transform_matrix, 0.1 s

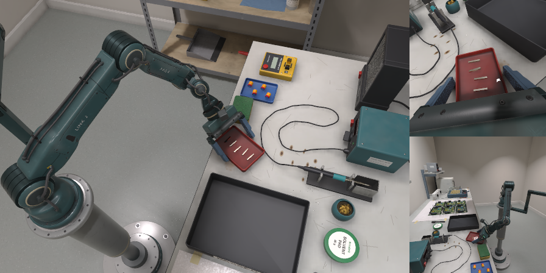R 533 -24 22, 23 -71 -67, -95 -31 0, 110. Camera 286 -428 892, 17 48 -86, 90 -43 -7
matrix: 0.204 -0.952 0.228 0.533 -0.635 -0.306 -0.709 -0.024 0.745 0.000 -0.667 0.022; gripper: 0.110

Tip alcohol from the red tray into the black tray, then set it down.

gripper: 0.106
